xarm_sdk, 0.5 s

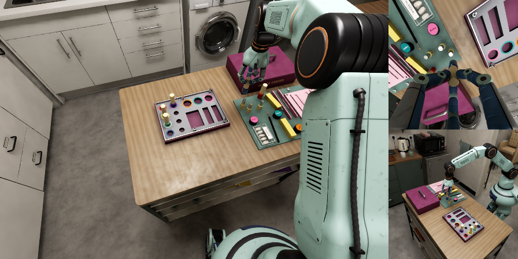R 623 66 166, 1 0 -100, 58 81 1, 15, tips 0 -15 146, 13 8 146, -15 9 146. Base. Head 7 59. Camera 36 219 701, 52 6 -85, 12 -99 0
arm.set_servo_cartesian([623.3, 66.3, 166.0, 179.7, 0.6, 144.4])
arm.set_gripper_position(90)
arm.move_thumb(0.0, -14.6, 145.9)
arm.move_index(12.8, 7.6, 146.0)
arm.move_middle(-14.9, 8.5, 145.8)
base.move(0.0, 0.0, 0.0)
head.move(7.1, 58.7)

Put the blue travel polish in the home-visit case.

arm.set_servo_cartesian([554.5, 167.9, 179.8, 179.8, 0.3, 141.2])
arm.set_gripper_position(4)
arm.move_thumb(0.0, -0.7, 139.0)
arm.move_index(-5.2, -3.0, 135.3)
arm.move_middle(2.5, -1.2, 135.8)
base.move(0.0, -0.1, 0.0)
